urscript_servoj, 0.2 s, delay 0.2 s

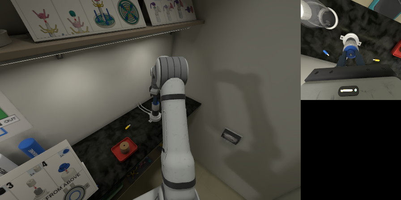R joints 19 36 85 0 59 -65, 632 -196 173, 0 0 -100, -72 69 0, 26. Torso joints 541. Base. Camera 3 116 726, 73 -31 -61, -39 -92 0
servoj([0.3302, 0.6298, 1.4765, 0.0005, 1.0324, -1.1338])
rq_move(194)
set_torso([0.541])
set_base([0.000, 0.000, 0.0000])

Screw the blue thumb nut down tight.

servoj([0.3292, 0.6309, 1.4755, -0.0022, 1.0333, -0.2182])
rq_move(220)
